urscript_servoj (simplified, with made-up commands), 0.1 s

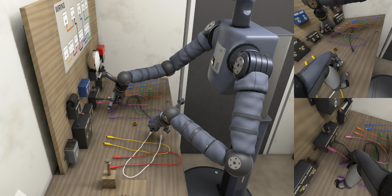R joints 43 15 -48 77 13 -96 140, 635 -151 57, 41 30 -86, -3 -94 -34, 47, tips 15 4 123, 15 90 124, 6 43 74, -10 40 66, -21 39 60. L joints 11 37 -43 120 46 -60 14, 359 51 48, -23 -25 -94, -74 67 1, 15, tips 17 -25 107, 17 -68 108, 6 -43 74, -10 -40 66, -21 -39 59. Torso joints 754. Base. Camera 466 983 781, -3 -86 -51, -100 3 1
right: servoj([0.7478, 0.2695, -0.8436, 1.3427, 0.2241, -1.6673, 2.4496])
right: rq_move(130)
right: set_thumb([0.015, 0.004, 0.123])
right: set_index([0.015, 0.090, 0.124])
right: set_middle([0.006, 0.043, 0.074])
right: set_ring([-0.010, 0.040, 0.066])
right: set_little([-0.021, 0.039, 0.060])
left: servoj([0.1896, 0.6509, -0.7453, 2.1027, 0.8083, -1.0486, 0.2462])
left: rq_move(215)
left: set_thumb([0.017, -0.025, 0.107])
left: set_index([0.017, -0.068, 0.108])
left: set_middle([0.006, -0.043, 0.074])
left: set_ring([-0.010, -0.040, 0.066])
left: set_little([-0.021, -0.039, 0.059])
set_torso([0.754])
set_base([0.000, 0.000, 0.0000])

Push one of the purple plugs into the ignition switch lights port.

right: servoj([0.7958, 0.2599, -0.9152, 1.3576, 0.1856, -1.7605, 2.4520])
right: rq_move(146)
right: set_thumb([0.015, 0.008, 0.118])
right: set_index([0.016, 0.082, 0.113])
right: set_middle([0.006, 0.044, 0.074])
right: set_little([-0.021, 0.040, 0.059])
left: servoj([0.1901, 0.6512, -0.7447, 2.1066, 0.8073, -1.0514, 0.2491])
left: set_thumb([0.018, -0.025, 0.107])
left: set_index([0.017, -0.069, 0.108])
left: set_middle([0.006, -0.044, 0.073])
left: set_little([-0.021, -0.039, 0.060])
set_torso([0.753])
set_base([0.000, 0.000, 0.0004])
